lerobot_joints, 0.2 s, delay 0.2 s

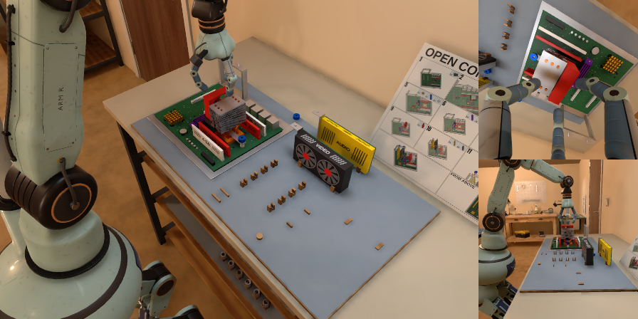R joints -15 6 101 -6 63 -69, 419 94 174, 2 -5 -100, 6 100 -5, 64, tips 0 -40 147, 34 20 146, -35 20 147. Torso joints 208. Base. Camera -37 -581 726, 42 56 -71, 78 -63 -4
{"j1.pos": -14.7, "j2.pos": 6.3, "j3.pos": 101.3, "j4.pos": -6.3, "j5.pos": 62.5, "j6.pos": -69.2, "grip.pos": 45, "thumb_x.pos": 0.0, "thumb_y.pos": -40.0, "thumb_z.pos": 146.9, "index_x.pos": 34.5, "index_y.pos": 19.8, "index_z.pos": 146.3, "middle_x.pos": -34.5, "middle_y.pos": 19.9, "middle_z.pos": 146.8, "t1.pos": 208.4, "forward.pos": 0.0, "left.pos": 0.0, "turn_left.pos": 0.0}

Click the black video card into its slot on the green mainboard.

{"j1.pos": -2.1, "j2.pos": 8.8, "j3.pos": 98.0, "j4.pos": -2.8, "j5.pos": 62.4, "j6.pos": -56.3, "grip.pos": 45, "thumb_x.pos": 0.0, "thumb_y.pos": -40.2, "thumb_z.pos": 146.9, "index_x.pos": 34.7, "index_y.pos": 19.7, "index_z.pos": 146.3, "middle_x.pos": -34.6, "middle_y.pos": 19.5, "middle_z.pos": 146.6, "t1.pos": 208.4, "forward.pos": 0.0, "left.pos": 0.2, "turn_left.pos": 0.0}
